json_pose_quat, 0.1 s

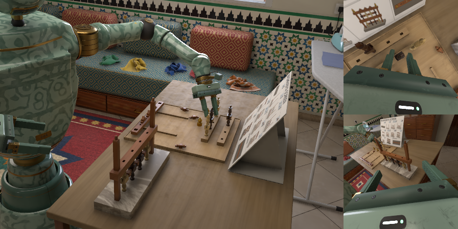R 461 -157 264, 36 88 -33, 93 -38 0, 110. L 467 560 95, 53 -20 -82, -35 -94 0, 34. Base. Camera 1219 -505 752, -60 66 -46, 72 69 6
{"right": {"position": [0.461, -0.157, 0.264], "rotation": [0.325, -0.677, -0.453, -0.481], "gripper": 0.110}, "left": {"position": [0.467, 0.560, 0.095], "rotation": [0.054, 0.940, -0.169, 0.292], "gripper": 0.034}, "base": [0.000, 0.000, 0.000]}

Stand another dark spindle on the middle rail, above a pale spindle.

{"right": {"position": [0.462, -0.157, 0.264], "rotation": [0.324, -0.677, -0.453, -0.481]}, "left": {"rotation": [0.054, 0.939, -0.171, 0.292]}}
